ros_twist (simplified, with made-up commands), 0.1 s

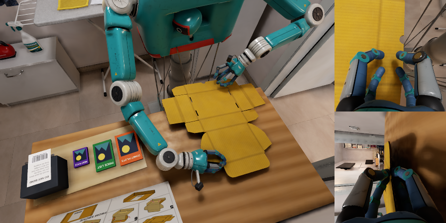R 616 -75 46, 30 92 -23, -65 2 -76, 2, tips 0 -7 121, 7 0 123, 0 8 120, -8 0 122. L 256 95 37, 0 -70 -72, -71 -50 49, 35, tips 0 24 123, 24 0 123, 0 -24 123, -24 0 123. Base. Camera 697 -315 708, -46 15 -87, 32 95 -1

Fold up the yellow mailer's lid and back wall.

right_twist: {linear: {x: 0.000, y: 0.000, z: 0.000}, angular: {x: 0.00, y: 0.00, z: 0.00}}
right_gripper: {position: 0.000}
right_thumb: {thumb_x: 0.000, thumb_y: 0.000, thumb_z: 0.000}
right_index: {index_x: 0.000, index_y: 0.000, index_z: 0.000}
right_middle: {middle_x: 0.000, middle_y: 0.000, middle_z: 0.000}
right_ring: {ring_x: 0.000, ring_y: 0.000, ring_z: 0.000}
left_twist: {linear: {x: 0.148, y: -0.141, z: 0.073}, angular: {x: 0.00, y: 0.00, z: 0.00}}
left_gripper: {position: 0.034}
left_thumb: {thumb_x: 0.000, thumb_y: 0.000, thumb_z: 0.000}
left_index: {index_x: 0.000, index_y: 0.000, index_z: 0.000}
left_middle: {middle_x: 0.000, middle_y: 0.023, middle_z: -0.008}
left_ring: {ring_x: 0.000, ring_y: 0.000, ring_z: 0.000}
cmd_vel: {linear: {x: 0.000, y: 0.000}, angular: {z: 0.00}}
